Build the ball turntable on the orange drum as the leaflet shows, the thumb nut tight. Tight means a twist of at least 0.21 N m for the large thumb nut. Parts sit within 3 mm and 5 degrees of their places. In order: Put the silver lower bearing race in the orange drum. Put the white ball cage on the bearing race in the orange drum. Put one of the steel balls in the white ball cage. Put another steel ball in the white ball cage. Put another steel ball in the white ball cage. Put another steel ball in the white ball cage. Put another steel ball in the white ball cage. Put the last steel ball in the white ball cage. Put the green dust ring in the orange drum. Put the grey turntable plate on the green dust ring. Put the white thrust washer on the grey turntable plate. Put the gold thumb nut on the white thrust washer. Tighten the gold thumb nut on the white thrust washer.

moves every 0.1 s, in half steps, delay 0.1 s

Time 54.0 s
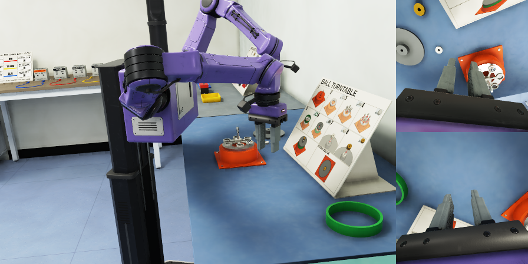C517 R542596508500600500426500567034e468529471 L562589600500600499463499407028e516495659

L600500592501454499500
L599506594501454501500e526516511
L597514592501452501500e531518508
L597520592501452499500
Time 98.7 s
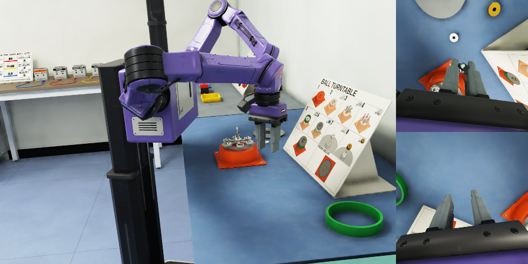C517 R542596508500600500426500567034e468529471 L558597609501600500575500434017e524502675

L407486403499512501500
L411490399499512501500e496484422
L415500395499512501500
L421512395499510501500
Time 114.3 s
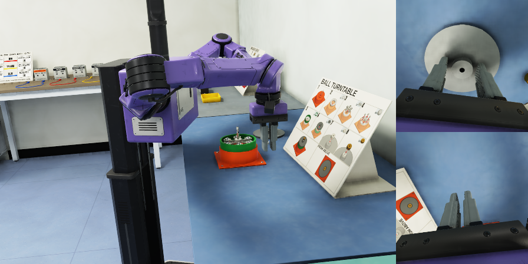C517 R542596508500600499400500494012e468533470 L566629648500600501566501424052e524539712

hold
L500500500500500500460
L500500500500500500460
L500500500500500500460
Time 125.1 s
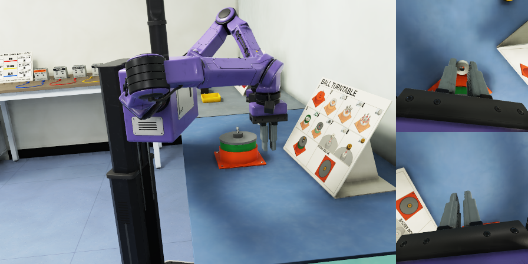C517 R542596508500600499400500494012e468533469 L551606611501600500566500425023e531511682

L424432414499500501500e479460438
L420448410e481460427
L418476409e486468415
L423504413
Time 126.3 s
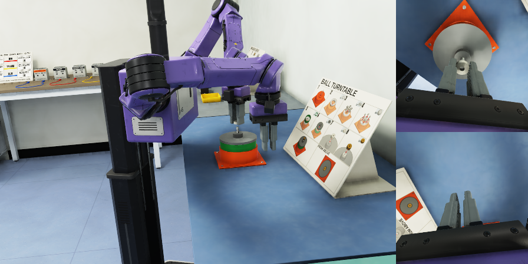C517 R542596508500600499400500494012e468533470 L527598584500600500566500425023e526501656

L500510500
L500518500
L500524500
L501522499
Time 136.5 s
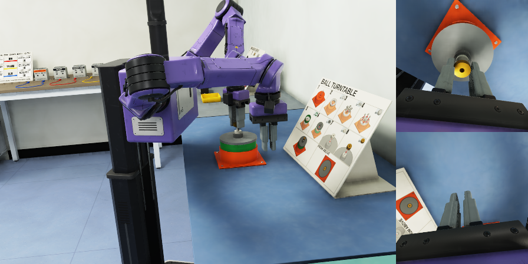C517 R542596508500600499400500494012e468533470 L527601583500600501551500414029e530504656

hold
hold
hold
L500504500
L500508500500502500500e510508501
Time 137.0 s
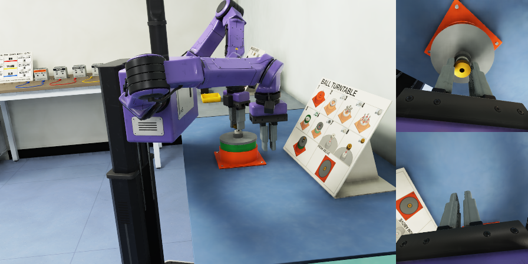C517 R542596508500600499400500494012e468533470 L527602583500600500551500414029e531504655

L500508500500522500500
L500504500500548500500
L500502500500584500500
L500502500500612500500
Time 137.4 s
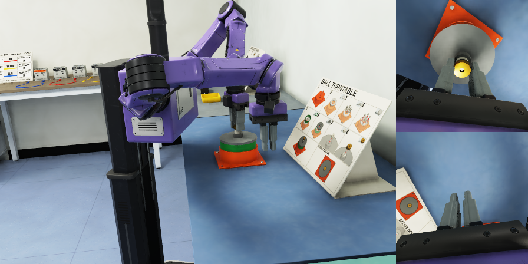C517 R542596508500600499400500494012e468533470 L527603583500600500537500407029e533506656

L500502500500630500500
L500502500499636501500e554566521
L500502500500638500500
L500502500500638500500
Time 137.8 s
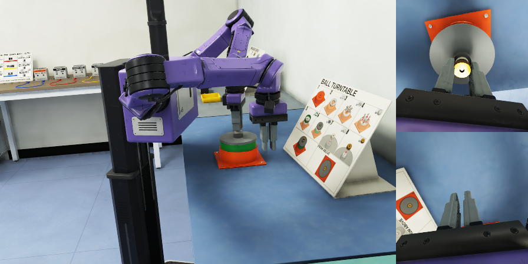C517 R542596508500600499400500494012e468533470 L527603583501600500462500407029e541515659

L500502500500638500500e540568513
L500502500501638501500
L500502500501638501500
L500502500500638500500e528564505
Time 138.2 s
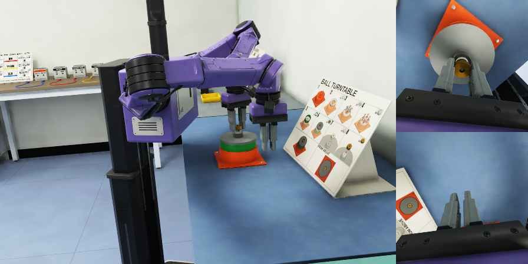C517 R542596508500600499400500494012e468533469 L527603583500600500406500465029e548526662

L500502500500636500500
L500502500500632500500e524566504
L500502500500614500500
L500502500500590500500
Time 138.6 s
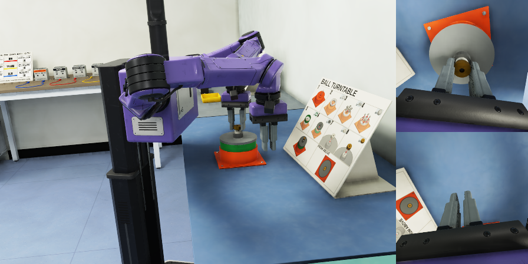C517 R542596508500600499400500494012e468533469 L527603583500600500410500543029e553536662

L500502500500554500500
hold
hold
hold
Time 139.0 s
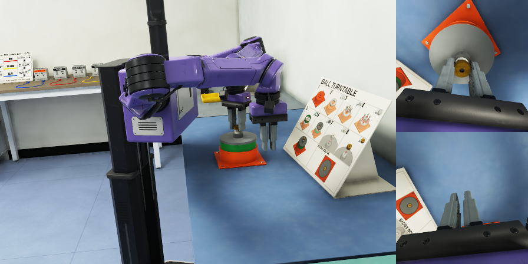C517 R542596509500600499400500494012e468533469 L527603583500600500428500569029e554541662

L500502500500500500514
L500502500500500500509
hold
hold
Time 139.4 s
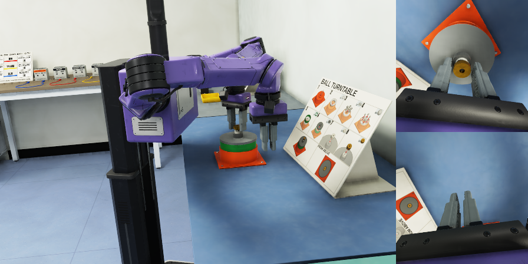C517 R542596508500600499400500494012e468533470 L528603583500600500428500569038e554542662

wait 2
L500498500499496501500
L500498500499470501500
L500498500500438500500
L499500501500402500500e487458499
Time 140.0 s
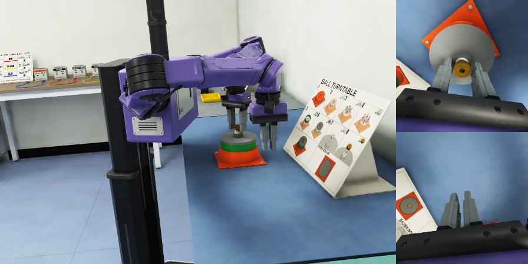C517 R542596508500600499400500494012e468533470 L528603583500600499422500563038e554541663

L497500500500380500500
L499500499500368500500
L500500500500364500500e474440495
L500498500500362500500
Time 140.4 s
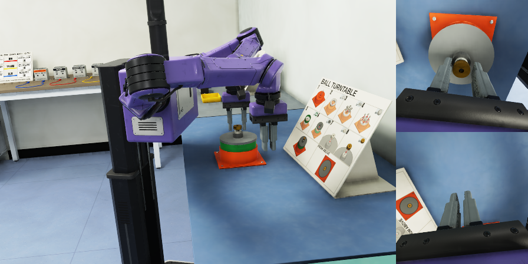C517 R542596508500600499400500494012e468533470 L527603583500600500400500496038e551533662

L500498500499362501500
L500498500499362501500e467440491
L500500500500362500500
L500500500500362500500
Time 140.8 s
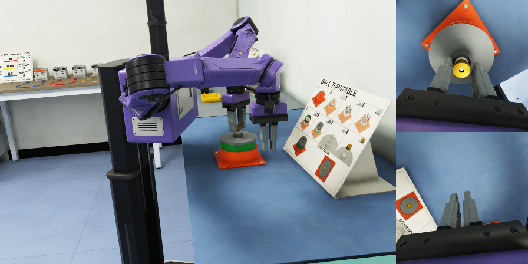C517 R542596508500600499400500494012e468533470 L527603583500600500436499423038e546522661

L500500500500362500500e454440484
L500498500500362500500
L499498501500362500500
L501498501500362500500
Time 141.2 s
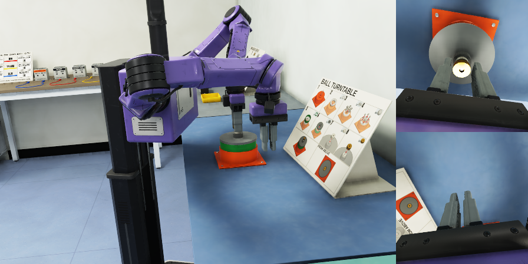C517 R542596508500600499400500494012e468533470 L527603583500600500514500401038e538511658

L500500500500364500500e438446472
L500500500499364501500
L500500500499364501500
L500500500500362500500
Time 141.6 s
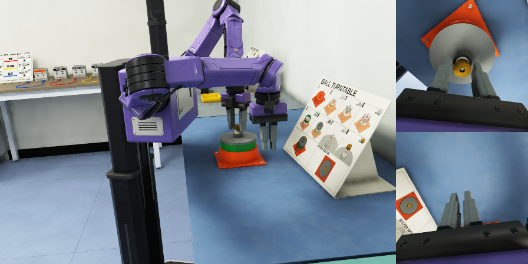C517 R542596508500600499400500494012e468533470 L527603583500600499582500443038e527501653

L500500500501362501500
L500498500501362501500e443474470
L500498500499366501500e471488487
L501500501500380500500e493496499
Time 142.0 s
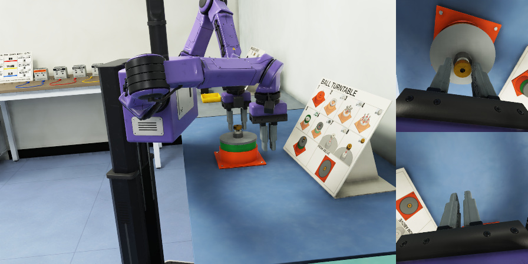C517 R542596508500600499400500494012e468533470 L527603583500600500597500524038e514494646

L500502503500400500500e499498499
L500500500500436500500
hold
L499500499500492500500
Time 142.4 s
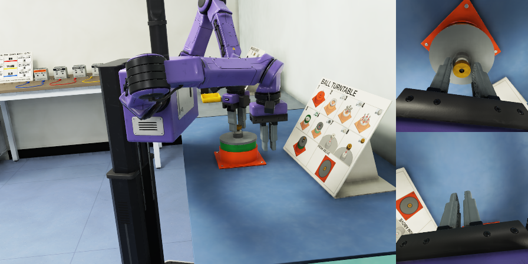C517 R542596509500600499400500494012e468533470 L527603583500600500570500571038e513494646

L500500500500500500487
hold
hold
hold
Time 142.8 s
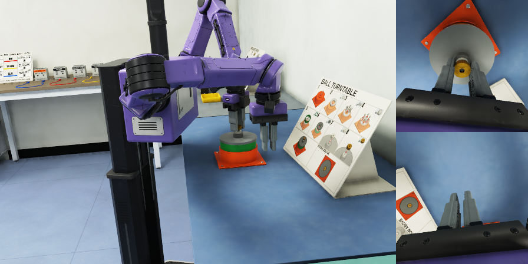C517 R542596509500600499400500494012e468533469 L528603583500600500569500572029e513494646

hold
L500500500499500501494
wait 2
L500500500500522500500
L500500500500548500500
L499500499500584500500
L499500499500610500500e565532534
